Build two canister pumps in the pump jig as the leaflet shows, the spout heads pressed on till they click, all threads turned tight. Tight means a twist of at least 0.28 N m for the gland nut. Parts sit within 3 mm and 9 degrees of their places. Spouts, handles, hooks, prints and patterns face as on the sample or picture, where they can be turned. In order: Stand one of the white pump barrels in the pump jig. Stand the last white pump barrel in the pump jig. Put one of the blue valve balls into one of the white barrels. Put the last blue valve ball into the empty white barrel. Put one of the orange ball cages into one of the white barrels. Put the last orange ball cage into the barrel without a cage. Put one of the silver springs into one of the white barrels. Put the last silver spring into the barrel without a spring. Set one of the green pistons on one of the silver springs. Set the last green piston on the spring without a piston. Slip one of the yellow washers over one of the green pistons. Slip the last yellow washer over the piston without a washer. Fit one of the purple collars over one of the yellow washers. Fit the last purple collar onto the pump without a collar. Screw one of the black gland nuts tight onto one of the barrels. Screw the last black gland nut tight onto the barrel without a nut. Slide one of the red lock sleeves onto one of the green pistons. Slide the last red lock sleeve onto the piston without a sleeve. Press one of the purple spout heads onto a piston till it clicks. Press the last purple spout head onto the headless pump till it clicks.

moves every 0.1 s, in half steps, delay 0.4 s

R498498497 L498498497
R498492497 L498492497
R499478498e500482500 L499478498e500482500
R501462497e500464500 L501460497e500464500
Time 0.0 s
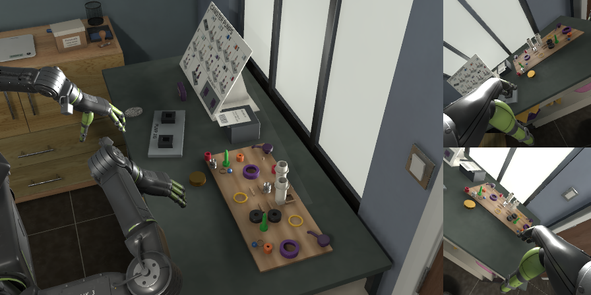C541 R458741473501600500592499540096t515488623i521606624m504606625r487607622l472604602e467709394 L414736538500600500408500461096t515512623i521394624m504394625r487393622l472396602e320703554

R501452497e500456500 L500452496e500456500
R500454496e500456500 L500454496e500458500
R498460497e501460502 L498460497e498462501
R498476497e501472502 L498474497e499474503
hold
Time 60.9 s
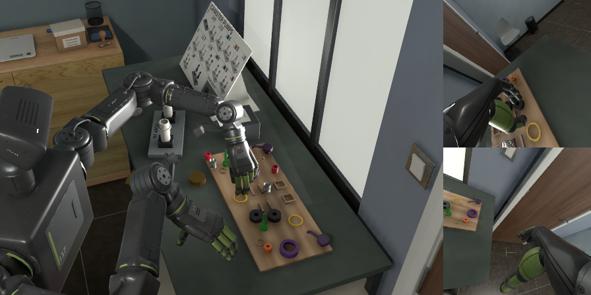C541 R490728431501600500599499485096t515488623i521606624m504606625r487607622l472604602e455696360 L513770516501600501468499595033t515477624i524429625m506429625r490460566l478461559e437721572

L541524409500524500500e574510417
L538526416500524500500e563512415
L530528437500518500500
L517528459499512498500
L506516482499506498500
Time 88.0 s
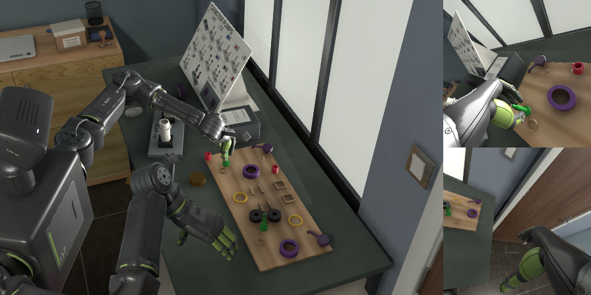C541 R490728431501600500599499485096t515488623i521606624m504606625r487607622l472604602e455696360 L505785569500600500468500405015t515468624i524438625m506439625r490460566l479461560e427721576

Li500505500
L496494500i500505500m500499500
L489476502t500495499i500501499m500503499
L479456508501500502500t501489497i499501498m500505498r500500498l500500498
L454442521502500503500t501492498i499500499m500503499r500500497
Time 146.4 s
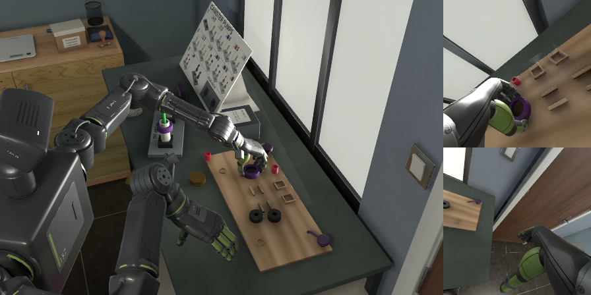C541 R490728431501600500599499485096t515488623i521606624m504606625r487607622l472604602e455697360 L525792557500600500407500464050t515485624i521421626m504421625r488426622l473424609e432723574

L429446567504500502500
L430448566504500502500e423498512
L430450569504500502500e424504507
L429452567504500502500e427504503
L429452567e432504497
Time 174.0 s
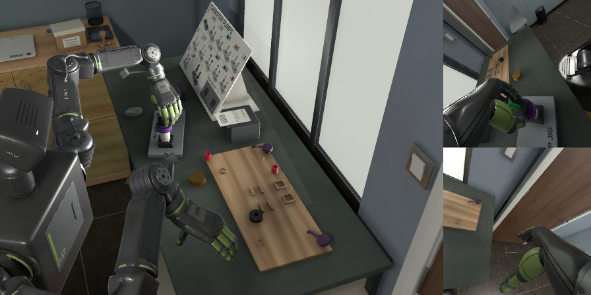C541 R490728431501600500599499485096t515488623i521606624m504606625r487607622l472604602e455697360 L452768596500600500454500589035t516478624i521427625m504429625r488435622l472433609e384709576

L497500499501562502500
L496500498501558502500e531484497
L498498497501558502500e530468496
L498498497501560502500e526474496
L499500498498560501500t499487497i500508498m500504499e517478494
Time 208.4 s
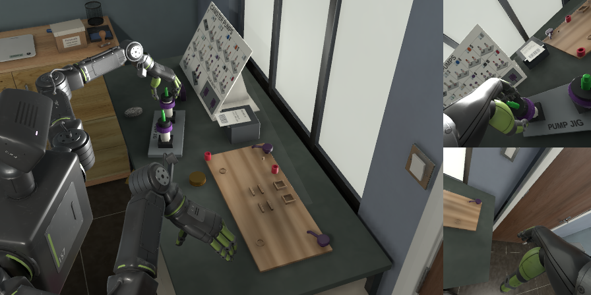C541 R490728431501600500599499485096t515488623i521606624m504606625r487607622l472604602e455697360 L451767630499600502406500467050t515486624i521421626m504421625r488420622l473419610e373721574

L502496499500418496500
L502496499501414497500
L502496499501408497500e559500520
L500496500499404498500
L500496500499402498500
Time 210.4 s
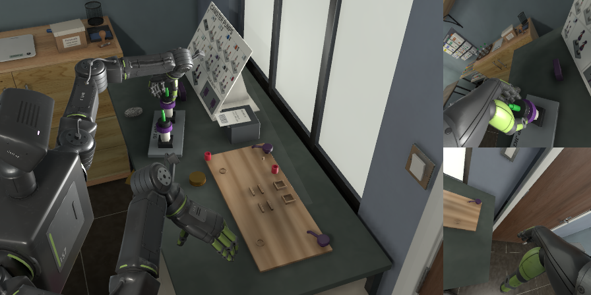C541 R490728431501600500599499485096t515488623i521606624m504606625r487607622l472604602e455697360 L452767630500600500565500424036t516480624i521429626m504429625r488434622l473432610e401714579

L499498498497602499500m501505498
L497498499499594498500
L497498499499584498500
L497498499500578500500
L498498501499574498500
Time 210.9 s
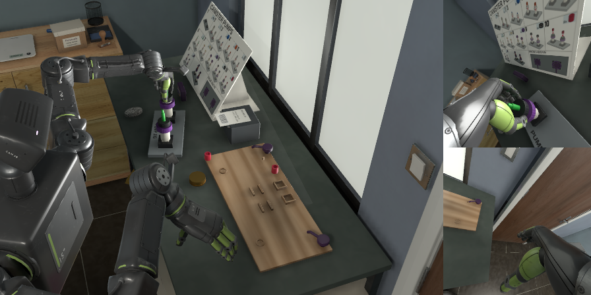C541 R490728431501600500599499485096t515488623i521606624m504606625r487607622l472604602e455697360 L452767630499600499474499404035t516479624i522429626m503429625r488434622l473432610e378709575

L498500501499576498500
L499500498500580500500
L499500498499586503500
L499500498499590503500
L501500497500590500500
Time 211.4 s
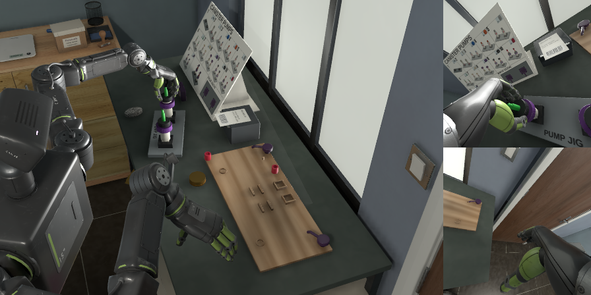C541 R490728431501600500599499485096t515488623i521606624m504606625r487607622l472604602e455697360 L452767630500600500414500449035t516479624i522429625m504429625r488434622l473432610e371715572

L499498498500586500500t498485497i499510498m500504499
L499498498500562500500t499493499i499505499m500502500
L500498496500528500500t500501500i500499500m500499500
L498498497501508502500t501502500i500498500m500498500r500497500l500497500
Lt500504500i500496500m500496500r500495500l500495500
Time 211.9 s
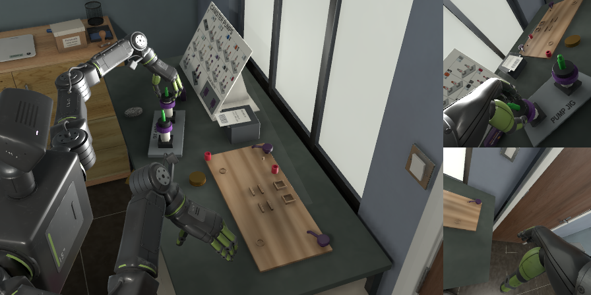C541 R490728431501600500599499485096t515488623i521606624m504606625r487607622l472604602e455697360 L452767630500600500404500527035t516479624i522429625m504429625r488434622l473432610e386723578

Lt500506500i500493500m500493500r500488500l500487500
Lt499505500r500489500l500488500
Lt499502500i500497500
hold
L498496497500492500500
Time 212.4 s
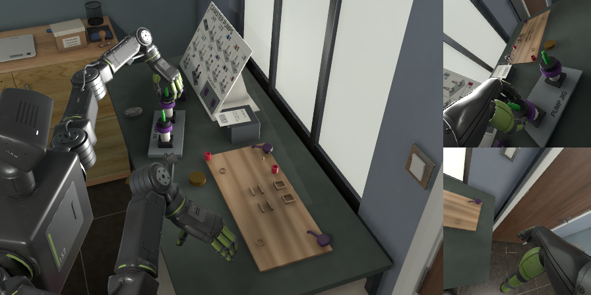C541 R490728431501600500599499485096t515488623i521606624m504606625r487607622l472604602e455697359 L452767630500600500411500546042t516482624i522425626m504426625r488430622l472428610e398722579

L496498498502462499500
L496498498502432499500
L496496498502418499500
L498496497502414499500e417478480
L498496497502412499500
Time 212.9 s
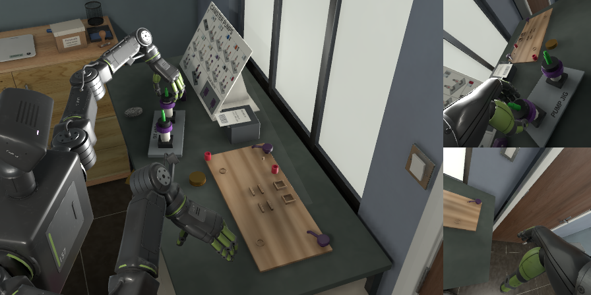C541 R490728431501600500599499485096t515488623i521606624m504606625r487607622l472604602e455697359 L452767630499600500409499541050t515486624i522421626m504421625r488421622l472418610e397722579

L501496497501416497500
L502496499501424497500
L502496499501426497500
L501496497501426497500e510450496
L501496497499428498500e517472501
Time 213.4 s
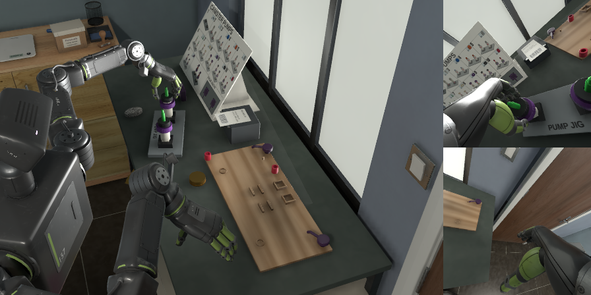C541 R490728431501600500599499485096t515488623i521606624m504606625r487607622l472604602e455697359 L452767630499600501406499465050t515486624i522421626m504421625r488421622l472418610e374718574

L499496498500426500500
L499498498502416499500
L502496499502404499500e558498518
L502496499502398499500
L500498500502392499500
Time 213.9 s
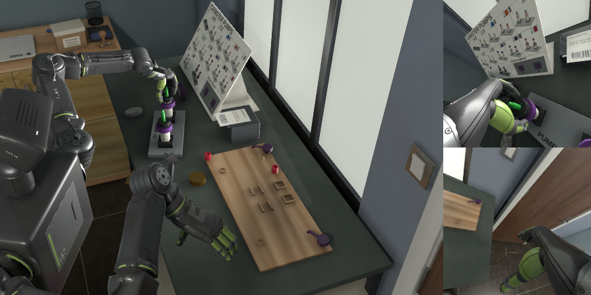C541 R490728431501600500599499485096t515488623i521606624m504606625r487607622l472604602e455697360 L452767630500600500450500413050t515486624i522421626m504421625r488421622l472418610e373705572

L499498498500390500500
L500498496499390498500t500495500i499504500m500503500r500504500l500501499
L499500494500404500500t500493500i499505500m500505500r500505500l500503499
L499500494498424501500i500505500r500506500l500504500
L497498495498452501500t500495500i500506500m500505500r500506499l500506500
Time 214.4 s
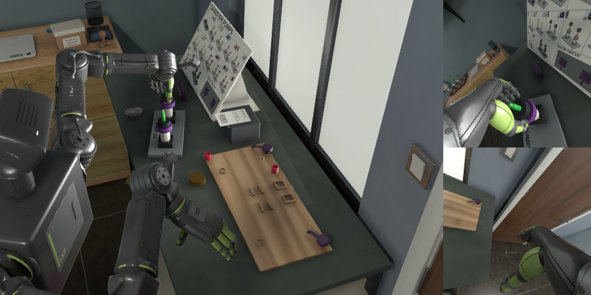C541 R490728431501600500599499485096t515488623i521606624m504606625r487607622l472604602e455697360 L452767631500600501540501408050t515486624i522421626m504421625r488421622l472418610e389704577

L496498498500478500500t500496500i500501500m500505500r500506499l500506500
Lt500501500m500505500r500505500l500505500
Lt500498499i500503499m501500500r500504500l500506500
L499498498500534500500t501491498i500507499m500501499
L500498500500578500500t501488498
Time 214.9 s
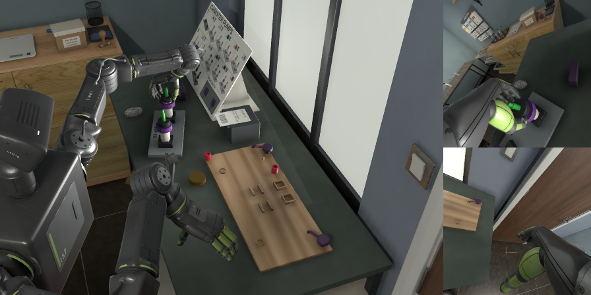C541 R490728431501600500599499485096t515488623i521606624m504606625r487607622l472604602e455697360 L452767630500600500589500454039t515479624i521426626m504426625r488427622l472423609e409714579

L496496498499600498500t501488498i500507499m500502499e412458495
L496496498497604499500t500488498i500508499m500503500
L497498499498606501500t500487497i499509498m501504499
L497498499500606500500t500485497i499510498
L499498498499602498500t500484497i499511498
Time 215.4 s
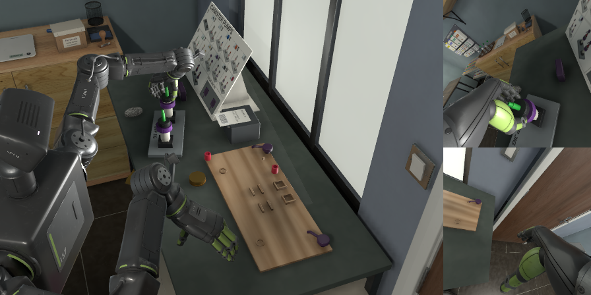C541 R490728431501600500599499485096t515488623i521606624m504606625r487607622l472604602e455697360 L452767630500600500568500427036t515478624i521427626m504427625r488433621l472431609e403710579

L499500498497600499500t500484496m500504499
L499500498500590500500
L497500499500578500500
L498500501498570501500
L500500500498570501500
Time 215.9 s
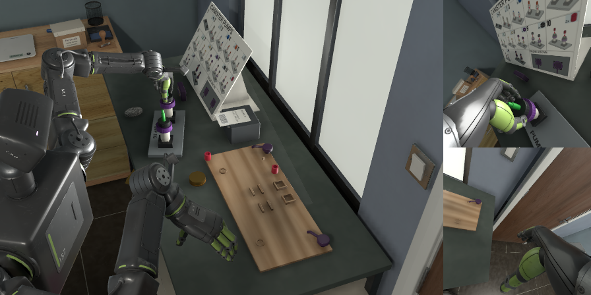C541 R490728431501600500599499485096t515488623i521606624m504606625r487607622l472604602e455697360 L452767630500600500485500401035t516478624i521427626m504428625r488433621l472431609e380702574

L499500498497572499500
L499500498500574500500
L499502498500580500500
L501502497498586501500
L501502497499590503500
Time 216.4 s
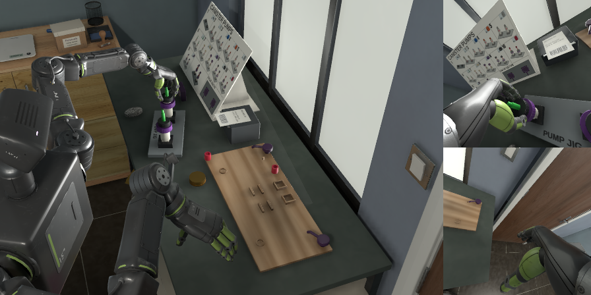C541 R490728431501600500599499485096t515488623i521606624m504606625r487607622l472604602e455697360 L452767630499600500417500444035t516477624i521427626m504428625r488433621l472431609e372708572

L501502497499588503500
L499500498499580503500t499488497i500509498
L500500496499550503500t500495499i500503499m500501499
L500500496499520503500t500501500i500499500m500499500r500499500l500499500
Lt500502500i500496500m500496500r500497500l500497500
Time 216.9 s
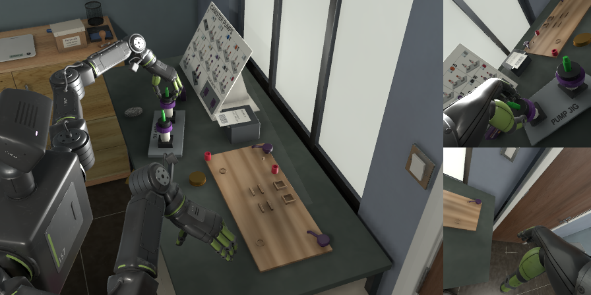C541 R490728431501600500599499485096t515488623i521606624m504606625r487607622l472604602e455697360 L452767631500600501400500510035t516477624i521427626m504428625r488433621l472431609e383721577

Lt500504500i500495500m500495500r500494500l500494500
Lt499507500i500494500m500493500r500489500l500489500
Li500497500m500497500
Lt499503500r500494500l500494500
L498496497500490500500
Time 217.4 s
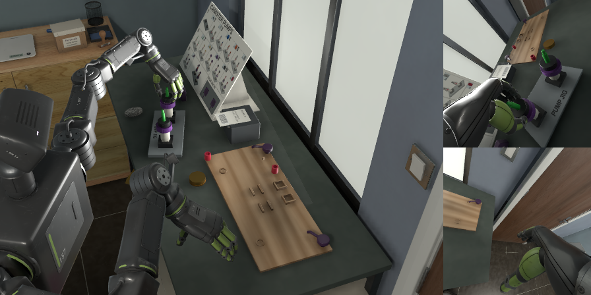C541 R490728431501600500599499485096t515488623i521606624m504606625r487607622l472604602e455697360 L452767631500600501412500547039t516479624i521425625m503426625r488432621l472430609e398721580

L498498497500458500500
L496498498502432499500
L495496496502418499500
L496494498502412499500
L499496498501410497500
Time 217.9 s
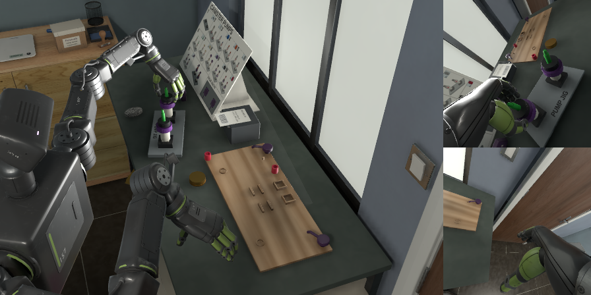C541 R490728431501600500599499485096t515488623i521606624m504606625r487607622l472604602e455697360 L452768631499600501409499541050t515486624i521420625m503421625r488421621l472418609e397721579

L501496497501420497500
L501496497501426497500
L501496497501428497500
L501496497502430499500e513442494
L501496497500432500500e522464501
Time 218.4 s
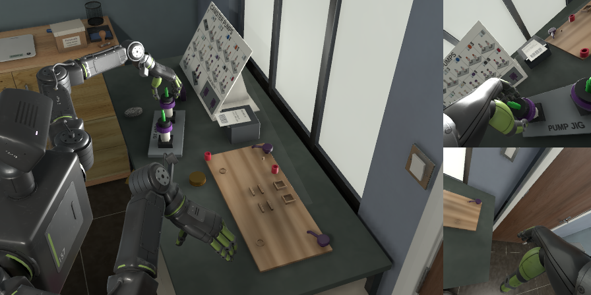C541 R490728431501600500599499485096t515488623i521606624m504606625r487607622l472604602e455697360 L452768630499600500407499464050t515486624i521420625m503421625r488421621l472418609e374716574

L502498499499430498500
L502498499501420497500e540490511
L500496500502408499500
L499496498502398499500
L499496498502392499500
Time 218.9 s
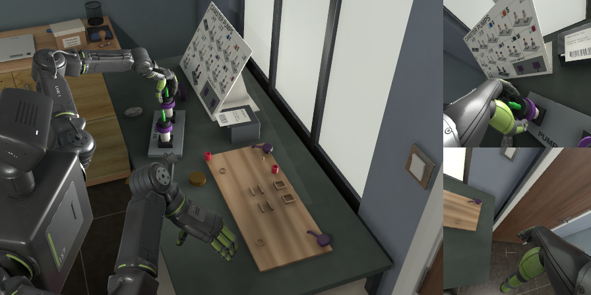C541 R490728431501600500599499485096t515488623i521606624m504606625r487607622l472604602e455697360 L452767630499600500443500418050t515486624i521420625m503421625r488421621l472418609e374701571

L501498497500390500500
L501498497500388500500t500498500i500501500r500501500l500501500
L498500497500400500500t500494500i500505500m501504500r500505500l500505500
L497500495499420498500
L497498495500448500500i500505500m500504500r500505500l500505500
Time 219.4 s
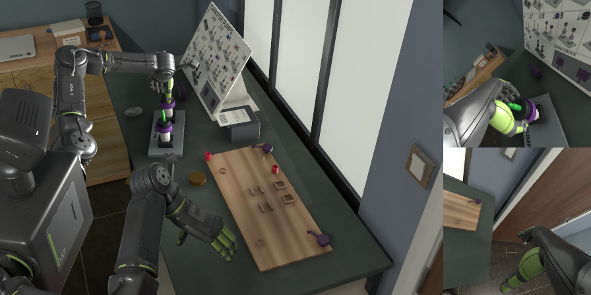C541 R490728431501600500599499485096t515488623i521606624m504606625r487607622l472604602e455697360 L452767630500600501536500407050t515485624i521420625m503421625r488421621l472418609e389701576

L497496495498472501500t500497500i500505500m500504500r500505500l500505500
L496496498500488500500t500497500i500505500m500504500r500505500l500505500
Lt500501500i499500500m500504500r500505500l500505500
L499498498500526500500t500499500i500501500m500499500
L499498498498570501500t501492499i500504499m500500499
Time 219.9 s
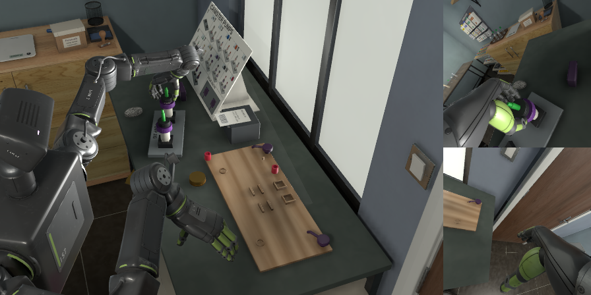C541 R490728431501600500599499485096t515488623i521606624m504606625r487607622l472604602e455697360 L452768630500600500589500455040t515480624i521426625m504425625r488426621l472424609e408712579

L497498499498598501500t501485497i500508498m500501499e416452493
L494498499499606498500t500483496i500510498m500504499
L496498498497606499500
L496498498498604501500i500511498m500506499r500501500l500501500
L499498498500604500500
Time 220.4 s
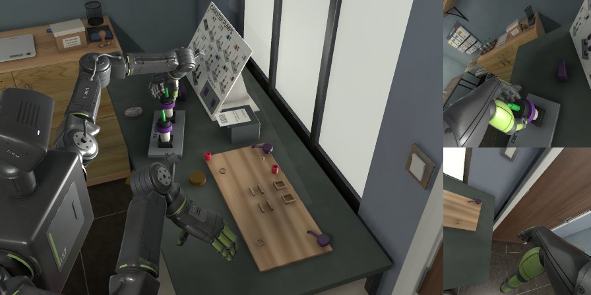C541 R490728431501600500599499485096t515488623i521606624m504606625r487607622l472604602e455697360 L452768630499600500571500430037t516479624i521428625m504427625r488432621l472430609e404709579

L499498498499602498500i499511498
L499498498499594498500
L497498499500580500500
L497500499500570500500
L498500501499568498500
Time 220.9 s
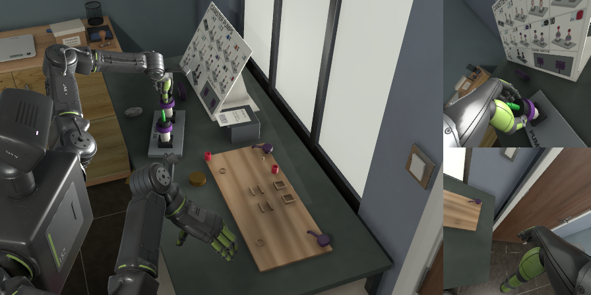C541 R490728431501600500599499485096t515488623i521606624m504606625r487607622l472604602e455697360 L452768630499600500489500401035t516477624i521428625m504427625r488433621l472430609e382699574

L499500498497570499500
L499500498498570501500
L499502498498576501500
L499502498498584501500
L499502498501588502500
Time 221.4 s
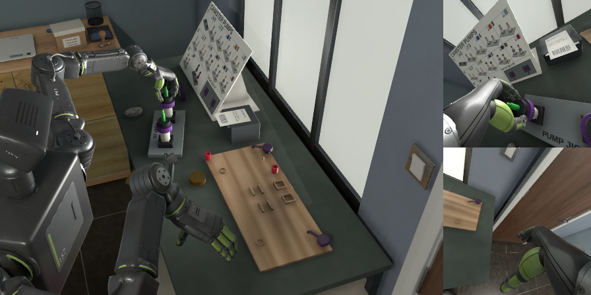C541 R490728431501600500599499485096t515488623i521606624m504606625r487607622l472604602e455697360 L452768630500600500420500440035t516478624i521428625m504428625r488433621l472431609e372705572

L499502498501588502500
L499500498499586503500t498485497m501505499
L499500498498564501500t499492499i500505499m500502500
L500500496500530500500t501500500i500500501m499500500
L498500497t501502500i500498500m500498500r500498500l500498500
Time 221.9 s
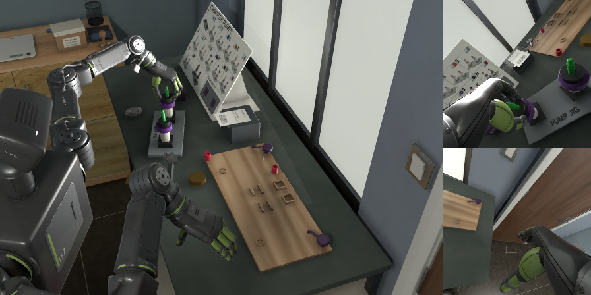C541 R490728431501600500599499485096t515488623i521606624m504606625r487607622l472604602e455697360 L452768630500600500401500511035t516478624i521428625m504428625r488433621l472431609e381720576

Lt500504500i500496500m500496500r500495500l500495500
Lt499506500i500493499m500494500r500488500l500488500
L499498498499500503500m500496500
Li500497500
hold
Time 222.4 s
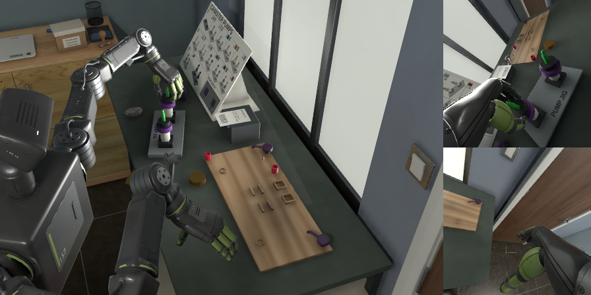C541 R490728431501600500599499485096t515488623i521606624m504606625r487607622l472604602e455697360 L452768630501600500412501547038t516480624i521427626m503427625r488433621l472430609e397721579

Lm500499500
L496498498502482499500
L496498498502450499500
L496496498502424499500
L496496498502410499500
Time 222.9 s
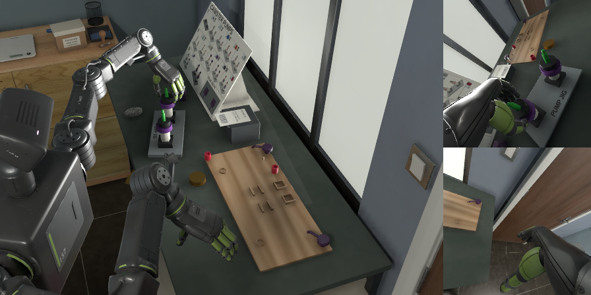C541 R490728431501600500599499485096t515488623i521606624m504606625r487607622l472604602e455697360 L452768630500600500412500547050t515485624i521420625m504422625r488421621l472419609e398721580

L498496497502408499500
L501496497501414497500
L503494498501422497500
L502496499502428499500
L501496497502430499500
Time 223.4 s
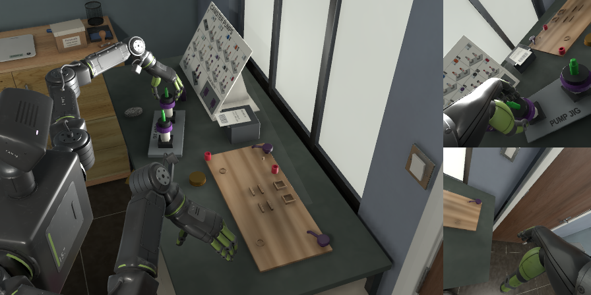C541 R490728431501600500599499485096t515488623i521606624m504606625r487607622l472604602e455697359 L452768631499600500401499489050t515486624i521421625m503421625r488421621l472419609e379719576

L501496497501432497500
L501496497499428498500e525464499
L501496497499422498500
L500498500502416499500
L500498500502410499500e553506517
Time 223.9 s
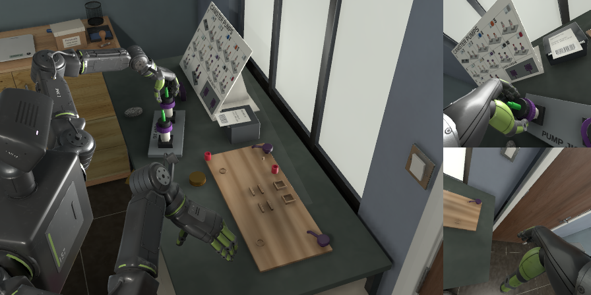C541 R490728431501600500599499485096t515488623i521606624m504606625r487607622l472604602e455697360 L452768630499600501432500427050t515486624i521421626m503421625r488421621l472419609e373702571

L502496499502404499500
L499496498502402499500
L498498497500402500500
L498498497499402498500
L498498497499406498500t500495500i500505500m501504500r500505500l501505500
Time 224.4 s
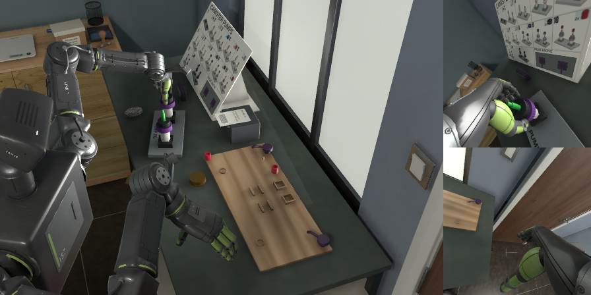C541 R490728431501600500599499485096t515488623i521606624m504606625r487607622l472604602e455697360 L452768630500600500502500400050t515486624i521421625m503421625r488421621l472419609e383696573

L500498496500420500500
L500500496500438500500t500495500i500505500m500504500r500505500l500505500
L496500498500462500500t500496500i500505500m500504500r500505500l500505500
L496498498500484500500t500497500i500506500m500504500r500505500
L496496498500494500500t500497500i500501500m500504500r499505500l500505500
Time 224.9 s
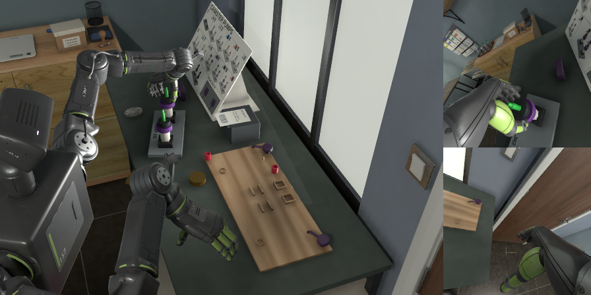C541 R490728431501600500599499485096t515488623i521606624m504606625r487607622l472604602e455697360 L452768630501600500580499440046t515483624i521423626m504423625r488423622l472421609e403706578

L497496499500512500500t500501500m500504500r499505500l500505500
L500496500500554500500t500498500i500503499m500499500
L497496499500592500500t500491499i500507499m500501500r500502500
L496498498500606500500t500486497i500509498m500501499
L496498498498606501500t500486497m500503499e415456484
